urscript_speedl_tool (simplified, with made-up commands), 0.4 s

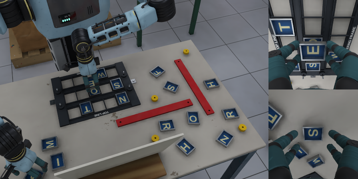R -342 847 338, 0 100 1, -96 0 29, 65, tips 19 -41 131, 19 41 131, -19 41 131, -19 -41 131. L -180 830 708, 1 100 1, -32 -1 95, 55, tips 19 35 131, 19 -36 131, -19 -36 131, -19 36 131. Base. Camera 900, 0 78 63, 100 0 0

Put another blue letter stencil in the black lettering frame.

right: speedl(in_tool([0.000, 0.000, 0.000, 0.00, 0.00, 0.00]), a=5)
right: rq_move(105)
right: set_thumb([0.000, 0.000, 0.000])
right: set_index([0.000, 0.000, 0.000])
right: set_middle([0.000, 0.000, 0.000])
right: set_ring([0.000, 0.000, 0.000])
left: speedl(in_tool([0.167, -0.004, 0.030, 0.02, -0.01, -0.02]), a=5)
left: rq_move(163)
left: set_thumb([0.000, 0.000, 0.000])
left: set_index([0.000, 0.000, 0.000])
left: set_middle([0.000, 0.000, 0.000])
left: set_ring([0.000, 0.000, 0.000])
set_base([0.000, 0.000, 0.000])
